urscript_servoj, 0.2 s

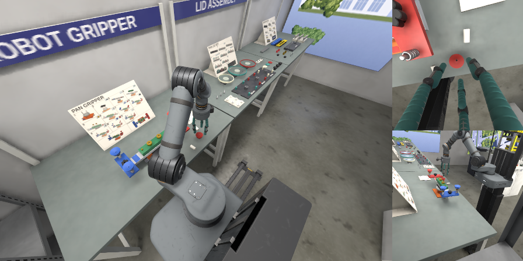R joints -8 73 40 98 -13 49 70, 379 -335 89, 0 1 -100, 53 -85 -1, 62. Torso joints 812. Base. Camera -7 112 791, 44 -46 -77, -73 -69 0
servoj([-0.1395, 1.2797, 0.7049, 1.7066, -0.2274, 0.8572, 1.2169])
rq_move(132)
set_torso([0.812])
set_base([0.000, 0.000, 0.0000])

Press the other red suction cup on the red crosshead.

servoj([-0.1516, 1.2931, 0.7226, 1.7142, -0.2147, 0.8151, 1.2291])
